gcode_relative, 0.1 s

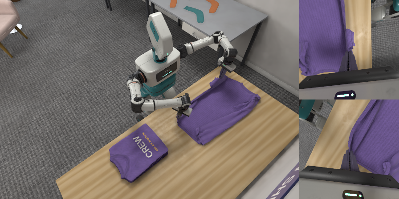R 418 -121 835, -20 0 -98, 89 42 -18, 3. L 394 355 906, -8 0 -100, -100 0 8, 3. Base. Camera 923 -647 2097, -50 29 -82, 61 79 -8

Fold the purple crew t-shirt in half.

T1 G91 G1 X3.6 Y0.2 Z0.8 A-0.3 B1.0 C-1.5 S1.2
T2 G91 G1 X11.2 Y-0.1 Z2.3 A0.1 B0.3 C0.0 S0.3
